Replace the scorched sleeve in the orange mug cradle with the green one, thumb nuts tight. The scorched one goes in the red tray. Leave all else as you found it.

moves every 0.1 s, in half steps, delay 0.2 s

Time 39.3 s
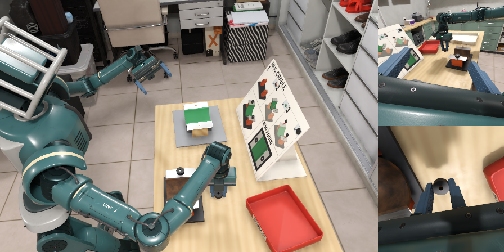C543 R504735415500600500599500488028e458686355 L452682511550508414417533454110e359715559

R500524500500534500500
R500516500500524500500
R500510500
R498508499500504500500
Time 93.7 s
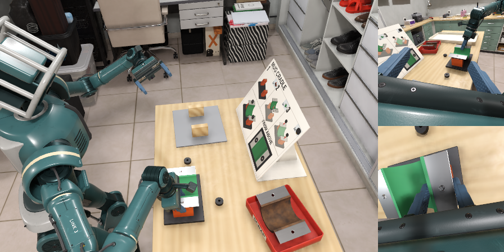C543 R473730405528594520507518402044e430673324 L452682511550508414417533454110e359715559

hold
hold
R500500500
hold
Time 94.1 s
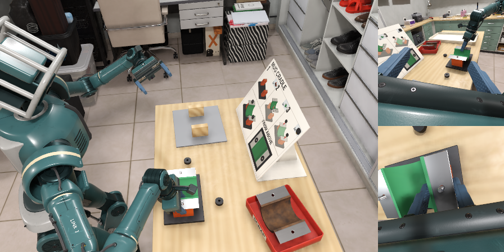C543 R473732405528594520507519402044e430674324 L452682511550508414417533454110e359714559

R500502500500500500516
hold
hold
hold
R498496499
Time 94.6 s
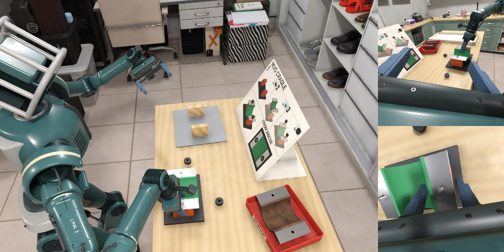C543 R473732405528594520507519402059e430674324 L452682511550508414417533454110e359714559

R493476496
R490456493497494501500
R505448496487468500500
R527452505478438500500
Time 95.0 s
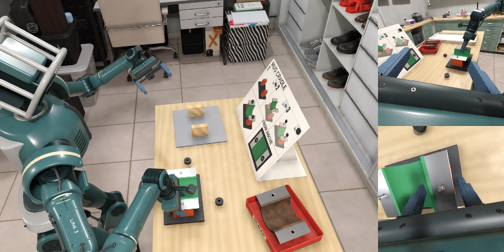C543 R472731405528594520507519402060e430673324 L452682511550508414417533454110e359715559

R549474514473420500500
R558496519470414500500e564490546 Le502500501
R559508521472410501500
R561506522474408502500
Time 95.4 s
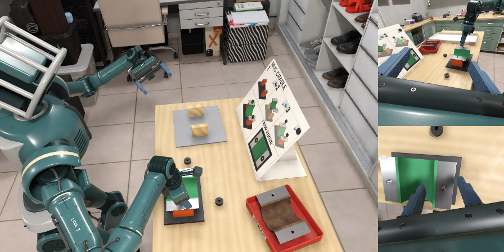C543 R477722405521596517543506410060e435672327 L452682511550508414417533454110e359715559

R561508522478408504500
R563506521481408506500
R561506521483408507500
R560506520485412508500e544492563
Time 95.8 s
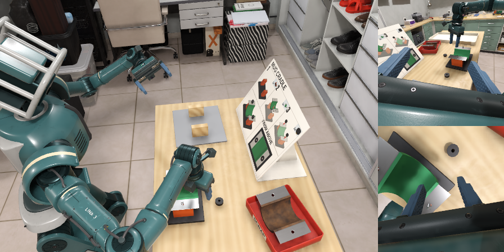C543 R490723410511599508589494455060e448671339 L452682511550508414417533454110e359715559

R549506519489426508500
R537504512493444505500
R520504506496468503500
hold
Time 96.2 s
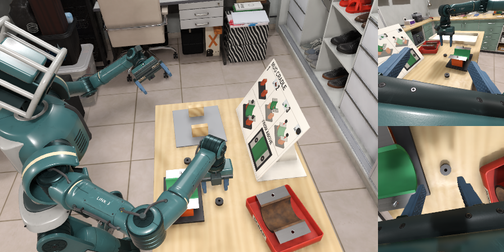C543 R502724414501600501599499515060e458670352 L452682511550508414417533454110e359714559

hold
hold
R498522499500500500486
R499548497
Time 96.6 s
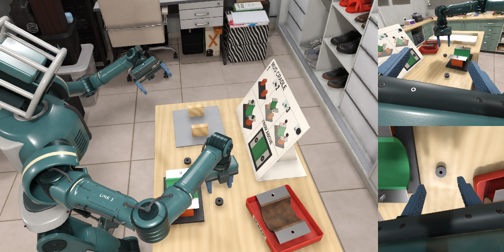C543 R505725415500600500596501529060e459670355 L452682511550508414417533454110e359714559

R499568497501500498500
R501572498
R499562497
R501544498
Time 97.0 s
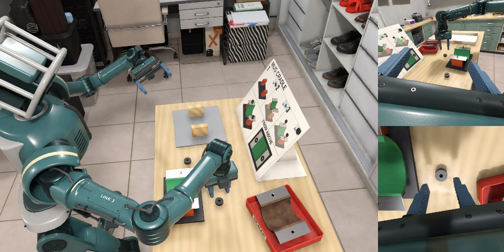C543 R504733415500600500596500529046e459673355 L452682511550508414417533454110e359714559

R500530500
R500522500
R500512500
hold
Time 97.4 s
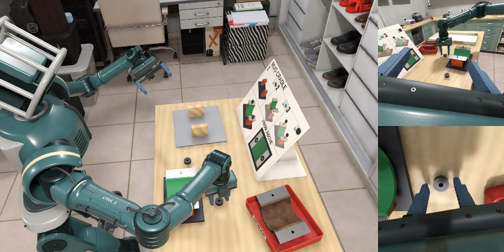C543 R504743414500600500596500529046e459677355 L452682511550508414417533454110e359714559

hold
R500500500500502500460
R500500500500502500460
R500500500500500500460
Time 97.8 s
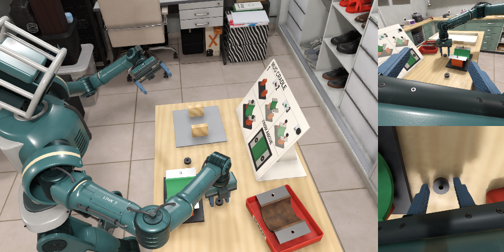C543 R504745414500600500596500529046e459678355 L452682511550508414417533454110e359714559

R500500500500500500467
hold
hold
R500494500500494500500
R500472500500472500500
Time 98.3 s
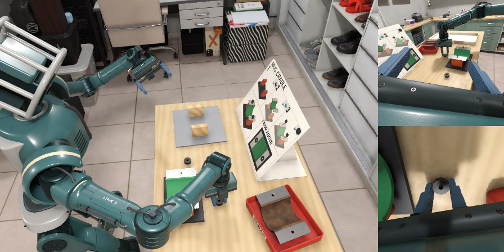C543 R504745414500600500596500529029e459678355 L452682511550508414417533454110e359714559

R500446500500448500500
R497420501500422500500e500466496
R494404499500404500500e497460494
R479412493500396500500
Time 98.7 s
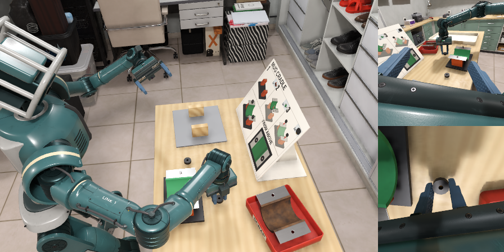C543 R504740414501600500589499547029e459676354 L452682511550508414417533454110e359714559

R457430487500394500500
R434450479498394499500
R417466473497394501500
R406478469499394502500
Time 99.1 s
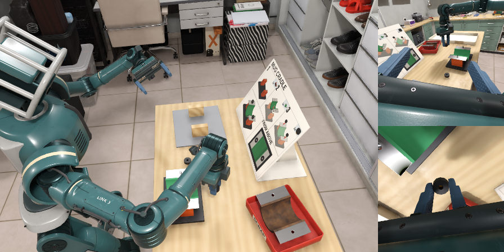C543 R500722413501600501535499594029e457669350 L452682511550508414417533454110e359715559

R404484468499398502500
R415488472499414502500
R434490479499434502500
R464496491499462502500
